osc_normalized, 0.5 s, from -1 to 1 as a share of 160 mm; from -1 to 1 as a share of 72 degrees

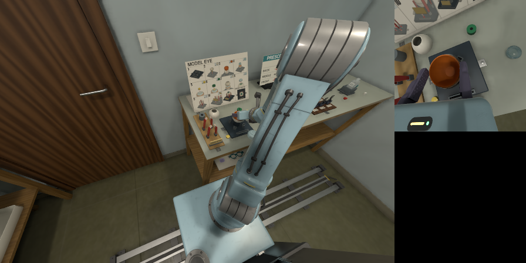R 421 -278 99, 75 -13 -64, -18 -98 -1, 63. Base. Camera 12 158 601, 59 -22 -78, -35 -94 0

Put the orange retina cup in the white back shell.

[-0.005, -0.001, -0.021, 0.000, 0.000, 0.000, -0.66, 0.000, 0.000, 0.000]
